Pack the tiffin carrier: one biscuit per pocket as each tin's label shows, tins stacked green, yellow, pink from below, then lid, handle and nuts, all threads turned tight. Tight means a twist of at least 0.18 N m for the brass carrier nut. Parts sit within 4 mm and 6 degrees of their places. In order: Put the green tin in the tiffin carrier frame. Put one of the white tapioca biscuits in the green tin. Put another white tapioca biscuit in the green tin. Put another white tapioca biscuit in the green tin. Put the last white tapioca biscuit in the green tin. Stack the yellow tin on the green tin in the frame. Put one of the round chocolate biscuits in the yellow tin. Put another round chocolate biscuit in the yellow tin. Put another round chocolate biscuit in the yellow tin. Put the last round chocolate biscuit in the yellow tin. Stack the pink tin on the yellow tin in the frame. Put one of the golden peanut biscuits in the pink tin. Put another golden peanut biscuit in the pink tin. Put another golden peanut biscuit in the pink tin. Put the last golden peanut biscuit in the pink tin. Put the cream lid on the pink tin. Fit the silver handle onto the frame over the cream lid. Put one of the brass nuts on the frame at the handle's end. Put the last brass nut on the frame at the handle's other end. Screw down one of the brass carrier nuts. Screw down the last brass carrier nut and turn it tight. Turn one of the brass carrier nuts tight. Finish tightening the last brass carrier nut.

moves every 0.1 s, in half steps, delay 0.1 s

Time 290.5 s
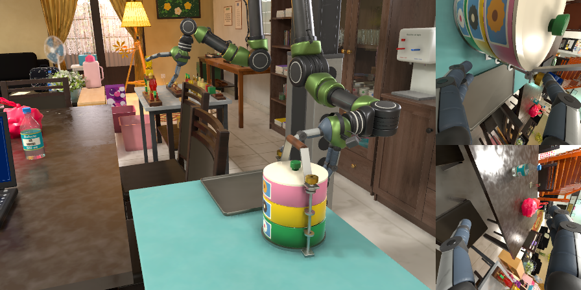C519 R433552672420559493441419495126t500425646i512574647m488574647e544543681 L551588468429569485432427487118t500568646i512433647m488432647e572541556

L493512503t500486503
hold
L493512503t500487503
L481510510
L471510518
L481510529t500488503
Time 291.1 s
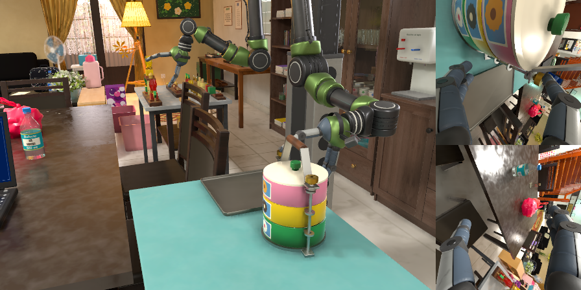C519 R433552672420559494441419495126t500425646i512574647m488574647e544543681 L550588468429569485433427487118t500568646i512433647m488432647e572541556

L504510536
L529510525
L542510505t500488503
L535508479
L518508459
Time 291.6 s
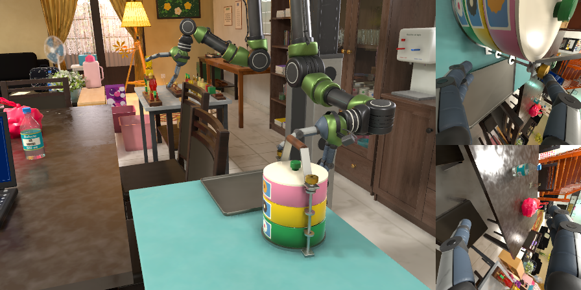C519 R432552672420559494441420495126t500425646i512574647m488574647e544543681 L552588472429569486432428487120t500569645i512433647m488432647e571542558

L489508458
L466508470
L455508498
L459510526
L480510545
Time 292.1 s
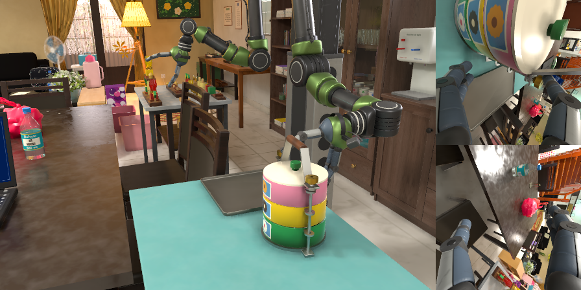C519 R433552671420559494441419495126t500425646i512574647m488574647e544543681 L550588466429569486432428487119t500568646i512433647m488432647e572541556

L505510548t500488503
L532510532
L543508508
L536508477
L518508459
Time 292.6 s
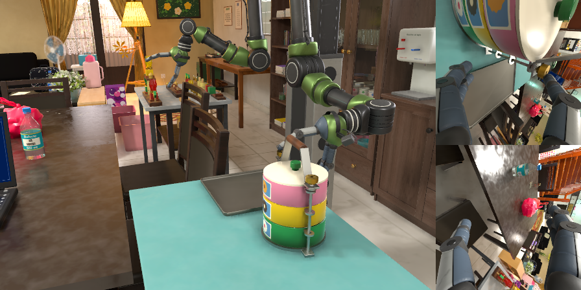C519 R432552672420559494441420495126t500425646i512574647m488574647e544543681 L552588472430570486432428487120t500569645i512433647m488432647e571542558

L489508457
L466508470
L455508498
L459508526
L482510545
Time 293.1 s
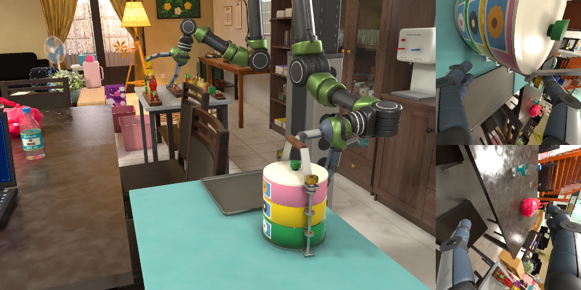C519 R433552671420559494441419495126t500425646i512574647m488574647e544543681 L550588466429569486432428487119t500568646i512433647m488432647e572541556

L507510549
L531510534
L543508508
L535508479t500488504
L518508459
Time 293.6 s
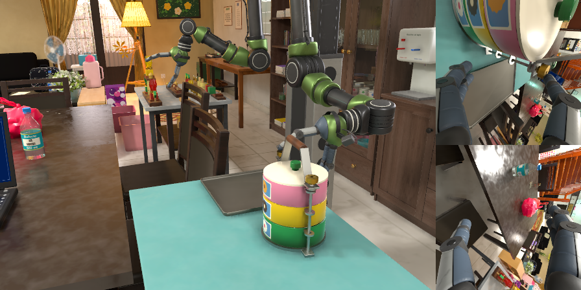C519 R432552672420559494441420495126t500425646i512574647m488574647e544543681 L551588472430570486432428486120t500569645i512433647m488432647e571542560

L489508457t500487504
L466508470
L455508498
L459508526t500487503
L480510545
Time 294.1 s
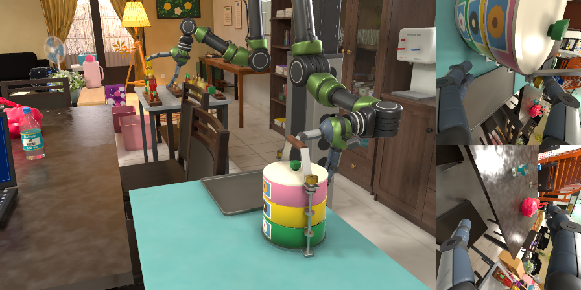C519 R433552671420559494441419495126t500425646i512574647m488574647e544543681 L550588466429569486432428487119t500569646i512433647m488432647e572541556

L505510548
L530510531
L543508508t500487503
L536508477
L518508459
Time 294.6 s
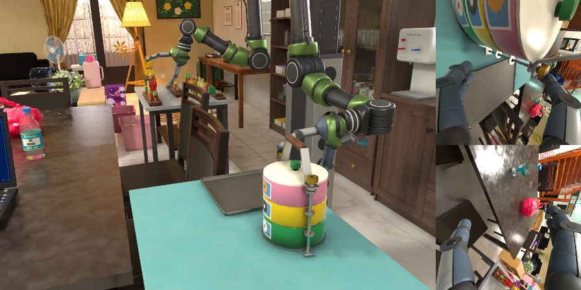C519 R432552672420559494441420495126t500425646i512574647m488574647e544543681 L552588472430570486432428487120t500570645i512433647m488432647e571542558

L489508458
L465508472
L455508498t500487503
L460510524
L482510543
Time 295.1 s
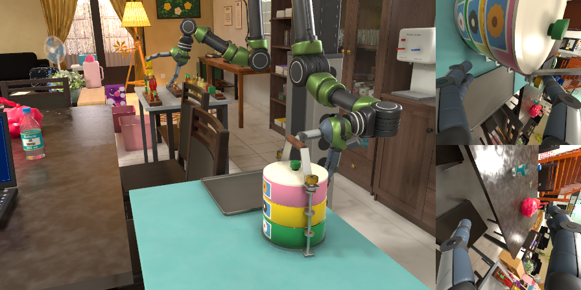C519 R433552672420559493441419495126t500425646i512574647m488574647e544543681 L550588466429569486432428487119t500568646i512433647m488432647e572541554

L508510547
L532510532
L543508508
L535508479
L518508459
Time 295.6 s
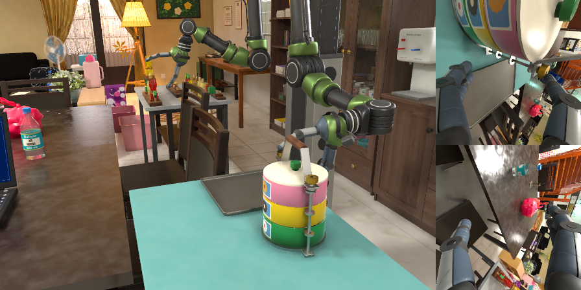C519 R432552672420559494441420495126t500425646i512574647m488574647e544543681 L552588472430570486432428487120t500569645i512433647m488432647e571542558

L489508458
L466508470
L455508498
L459510526
L480510545
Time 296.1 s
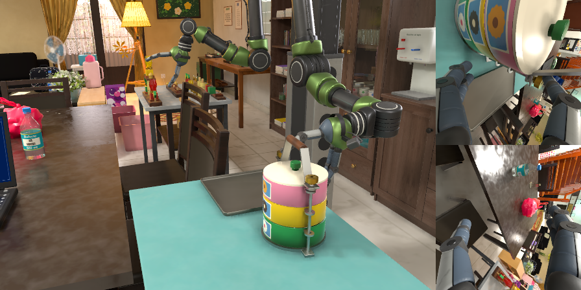C519 R433552671420559494441419495126t500425646i512574647m488574647e544543681 L550588466429569486432428487119t500568645i512433647m488432647e572541556

L505510548
L532510532
L543508508t500488504
L535508479
L518508459
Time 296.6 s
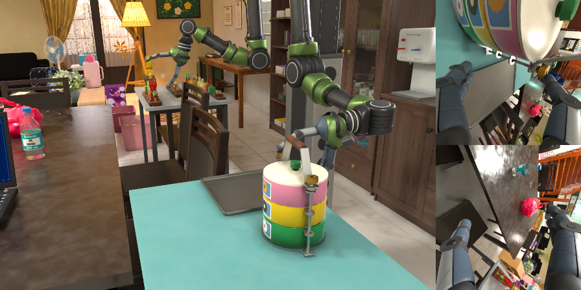C519 R432552672420559494441420495126t500425646i512574647m488574647e544543681 L552589472430570486432428487120t500570645i512433647m488432647e571542558

L489508457
L468508470
L466508496t500486503
L475508519
L486508526
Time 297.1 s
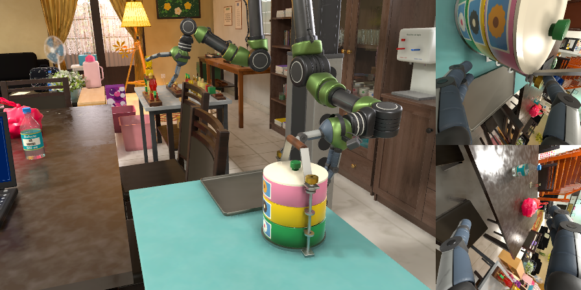C519 R433552672420559493441419495126t500425646i512574647m488574647e544543681 L551588466429569486432428487119t500569646i512433647m488432647e572541554

L493510523t500488503
hold
hold
Lt500488503
hold
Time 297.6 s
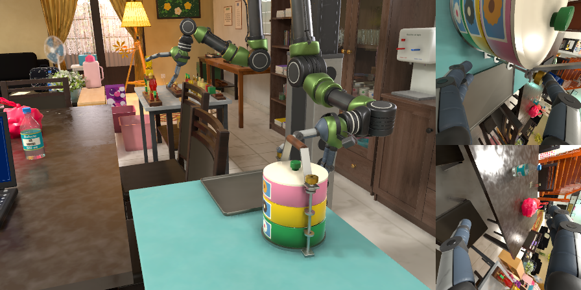C519 R433552671420559494441419495126t500425646i512574647m488574647e544543681 L549588469429569486432428486119t500569646i512433647m488432647e571542557

L497506503
L497488503
L502470500501500496500t500488503
L523454489501498496500
L547446472500494498500
L576454448500490498500t500502500
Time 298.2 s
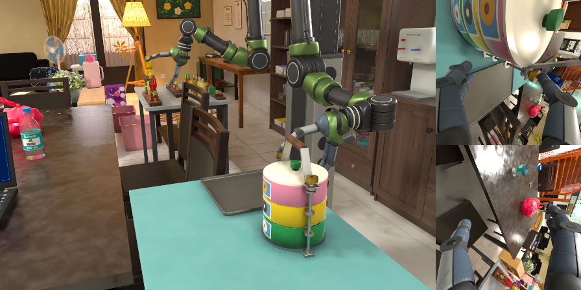C519 R432552671420559494441420495126t500425646i512574647m488574647e544543681 L552583468431570485431429485108t500558648i512433647m488432647e571542557

L589468426500486500500t500509498
L582484402500486500500t500510498
L564490381498484500500t500507498
L532494368498484500500
L502494365498482498500t500502499
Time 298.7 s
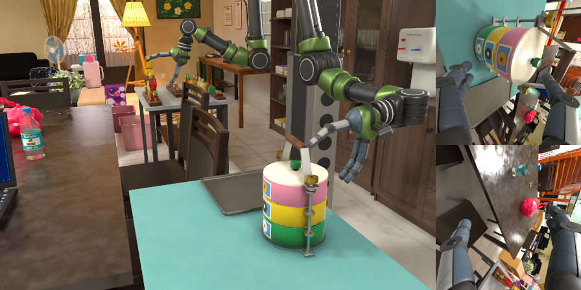C519 R433552671420559494441419495126t500425646i512574647m488574647e544543681 L565580449432570479433429479118t500568646i512433647m488432647e580536541

L473500375500484498500
L455508391500486498500
L459522421500488500500
L470534450
L485530476498494500500
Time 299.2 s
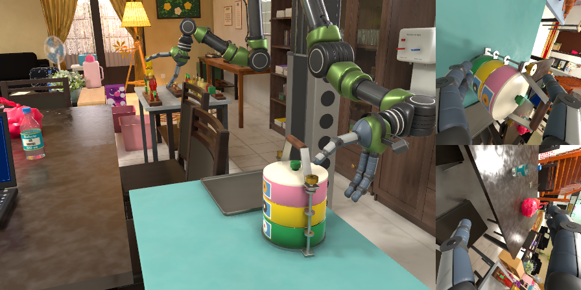C519 R433552671420559494441420495126t500425646i512574647m488574647e544543681 L560582429434571474435429473120t500569646i512433647m488432647e581529526

hold
hold
L500500502
hold
hold
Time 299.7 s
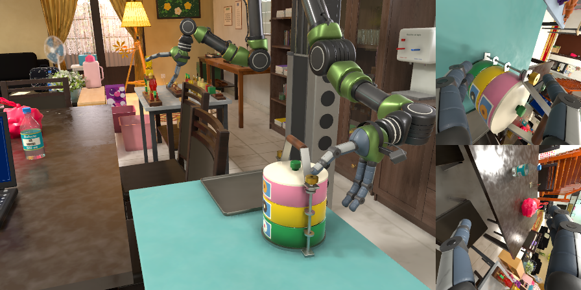C519 R433552671420559494441420495126t500425646i512574647m488574647e544543681 L559585427435571472435429472120t500569646i512433647m488432647e581528525

L500508502
L499518504
L499522504
L497522503
L483514502
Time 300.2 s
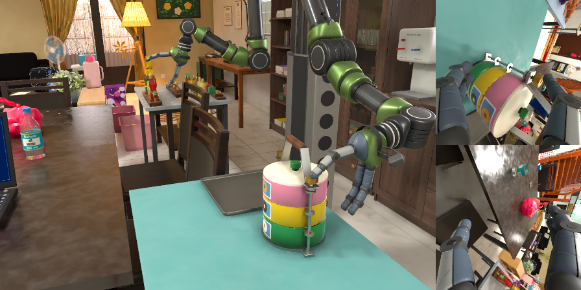C519 R433552671420559494441420495126t500425646i512574647m488574647e544543681 L559587427435570472435429473121t500571645i512433647m488432647e582527523

L470510505
L470506522t500497501
L485506538t500495502
L511504542
L536504533t500493502
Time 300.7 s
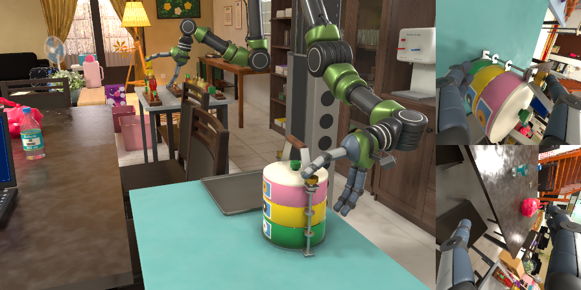C519 R432552671420559494441420495126t500425646i512574647m488574647e544543681 L555588431435570472435429473124t500574644i512433647m488432647e579530528

L546502506t500491503
L542502479t500490503
L517502461t500490503
L489504457t500489503
L465504475
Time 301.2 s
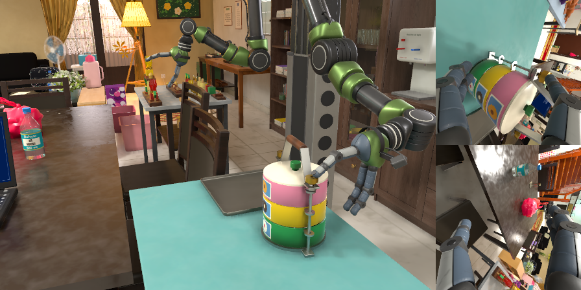C519 R433552672420559494441419495126t500425646i512574647m488574647e544543681 L561588428434570472436428473122t500572644i512433647m488432647e583526522

L453506500t500490503
L461506528t500490503
L481506549
L509506549
L535508537
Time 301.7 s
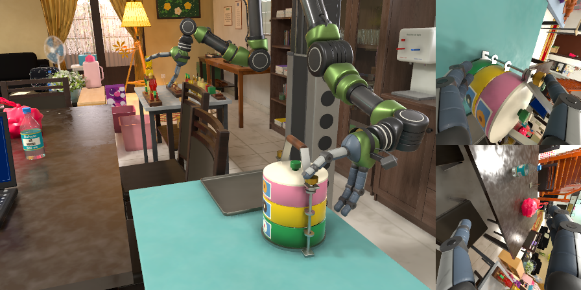C519 R432552671420559494441420495126t500425646i512574647m488574647e544543681 L556588431434570471436428473121t500571645i512433647m488432647e579530528

L544508506t500489504
L540506478
L517506461t500487504
L491506457
L467508476
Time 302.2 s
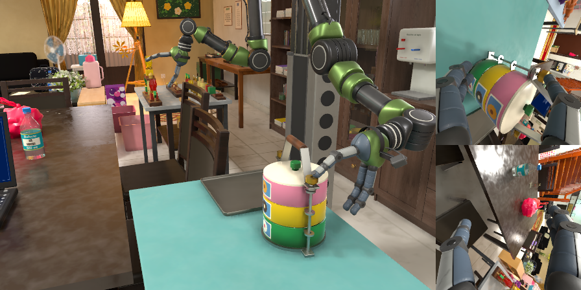C519 R433552672420559493441419495126t500425646i512574647m488574647e544543681 L561588428434569472436428474120t500570645i512433647m488432647e583526522

L453508500t500488503
L461510528t500488503
L479510547
L508510547
L531510536
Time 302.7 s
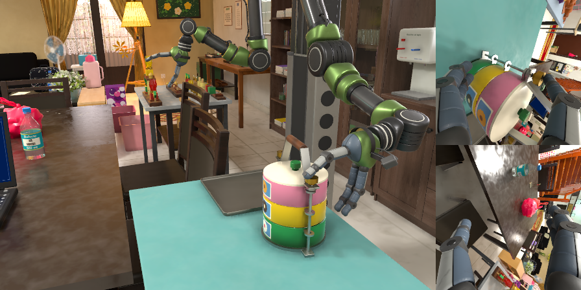C519 R433552671420559494441420495126t500425646i512574647m488574647e544543681 L556588431434569471436428473120t500569645i512433647m488432647e580530528

L541510507
L539510480
L517508461
L491508457
L467508474t500487503
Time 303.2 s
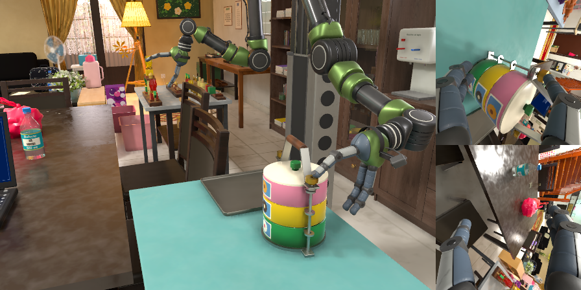C519 R433552672420559493441419495126t500425646i512574647m488574647e544543681 L561588428433569471436428474120t500569645i512433647m488432647e583526522

L453508498
L461510528
L479510548
L507510549t500489503
L533510536
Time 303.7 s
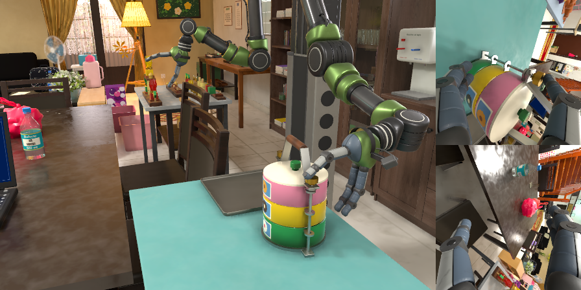C519 R433552671420559494441420495126t500425646i512574647m488574647e544543681 L556588431434569471436428473119t500569645i512433647m488432647e580530528

L543510508
L539510480
L517510461
L491508457
L467508474
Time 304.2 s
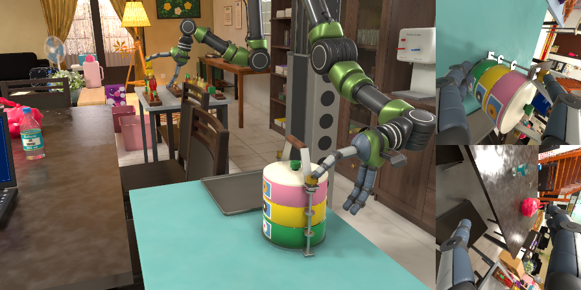C519 R433552672420559493441419495126t500425646i512574647m488574647e544543681 L561588428433569471436428474120t500569645i512433647m488432647e583526522

L453508500
L461510528
L479510547
L508510547
L531510536
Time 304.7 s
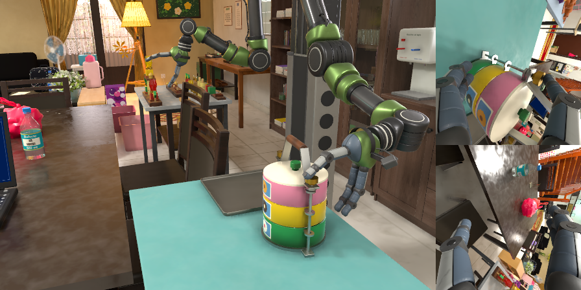C519 R433552671420559494441420495126t500425646i512574647m488574647e544543681 L556588430434569471436428473119t500569645i512433647m488432647e580529526

L541510507
L539510480
L517510461
L491510457
L467510474
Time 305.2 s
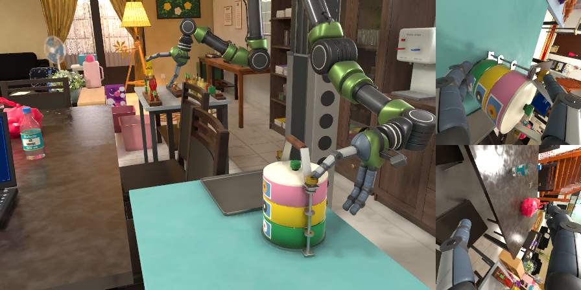C519 R433552672420559493441419495126t500425646i512574647m488574647e544543681 L561588428433569471436428474120t500569645i512433647m488432647e583526522

L455510498
L461510528
L479510548
L507510549
L531510536
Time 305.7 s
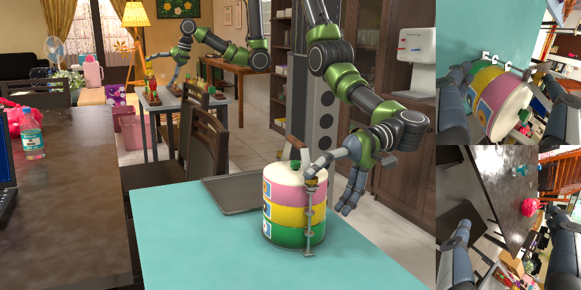C519 R433552671420559494441420495126t500425646i512574647m488574647e544543681 L556588431434569471436428473120t500569645i512433647m488432647e580530528

L541510507
L539510480t500488504
L517510461
L491508457t500487504
L467508474
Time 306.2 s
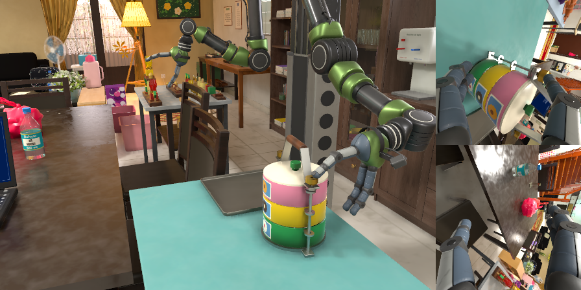C519 R433552672420559493441419495126t500425646i512574647m488574647e544543681 L561588428433569471436428474120t500570646i512433647m488432647e583526522

L453510500
L461510528t500487503
L479510548
L507510549
L533510536t500487503
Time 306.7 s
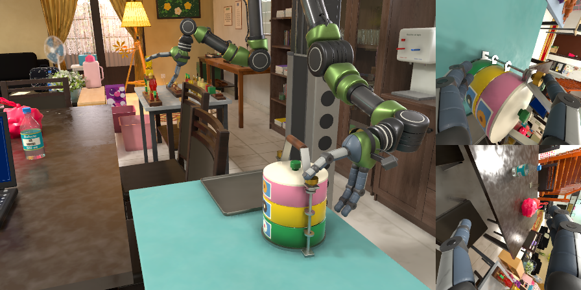C519 R433552671420559494441420495126t500425646i512574647m488574647e544543681 L556588431434569471436428473120t500570646i512433647m488432647e580530528

L543510508
L539510480
L517510461
L491510457
L467510474
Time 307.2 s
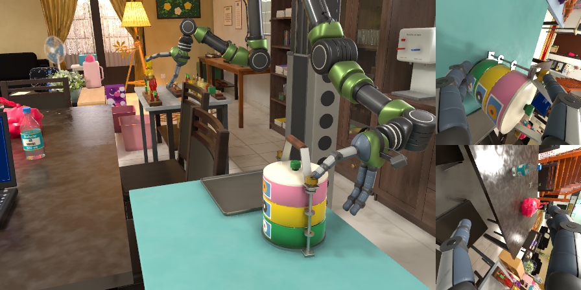C519 R433552672420559493441419495126t500425646i512574647m488574647e544543681 L561588428433569471436428474119t500569646i512433647m488432647e583526522

L453510498
L459510528
L477510546
L503510542
L521510523t500487503
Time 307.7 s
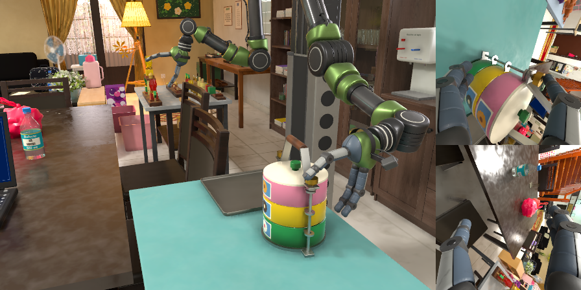C519 R433552671420559494441420495126t500425646i512574647m488574647e544543681 L556588430434569471436428473119t500569645i512433647m488432647e580530527

L525510508
hold
hold
Lt500487503
hold
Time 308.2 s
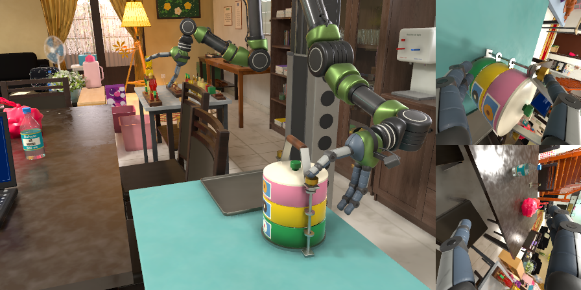C519 R432552672420559494441420495126t500425646i512574647m488574647e544543681 L558588431434569472436428474121t500570645i512433647m488432647e581529527

Lt500486503
L506508501
L518508494
L528506486t500486504
L514508474t500485504
L493508468
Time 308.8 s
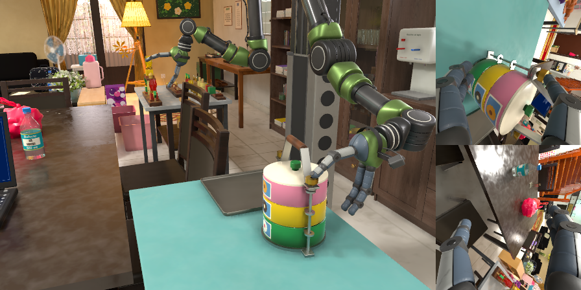C519 R433552672420559493441420495126t500425646i512574647m488574647e544543681 L561588429434569472436428474119t500569645i512433647m488432647e583527523

L468508480
L455510500
L461510526t500488503
L479512547
L507512549t500489503
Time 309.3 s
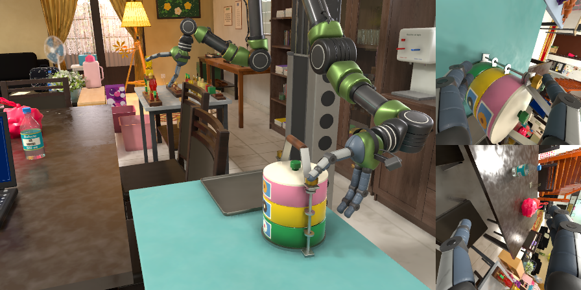C519 R433552671420559494441419495126t500425646i512574647m488574647e544543681 L556588428434569471436428473118t500568646i512433647m488432647e580528525

L532510538
L543510508
L539510480t500488503
L517510461
L491510457
